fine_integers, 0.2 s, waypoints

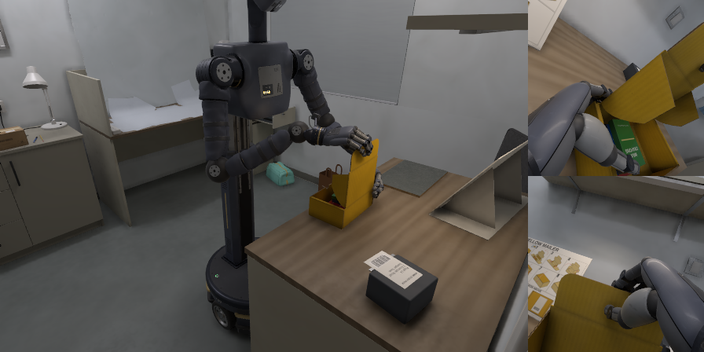R 544 -3 1071, 60 49 -63, 72 2 70, 13, tips 15 32 125, 21 60 126, 4 61 125, -12 62 121, -28 61 110. L 502 82 906, -5 -98 -17, -100 4 7, 96, tips 15 12 122, 21 -106 124, 4 -106 125, -12 -107 121, -28 -104 102. Base. Camera 1002 -909 1442, -64 63 -43, 70 71 -1
54411,-295,107130,16608,21077,12448,1325,1470,3224,12479,2137,5968,12597,383,6130,12506,-1203,6195,12135,-2799,6095,10953,50165,8171,90558,13317,-13094,10411,9600,1513,1226,12248,2136,-10554,12393,380,-10624,12523,-1233,-10722,12145,-2788,-10446,10215,0,0,0

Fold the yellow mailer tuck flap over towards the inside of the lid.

53643,-348,107000,14990,20063,13392,0,1470,3224,12379,2137,5868,12497,383,5630,12506,-1203,5795,12135,-2799,5495,10953,50131,8177,90580,13316,-13098,10414,9542,1519,1232,12245,2147,-10612,12409,356,-10611,12481,-1239,-10718,12149,-2797,-10448,10234,15,0,2
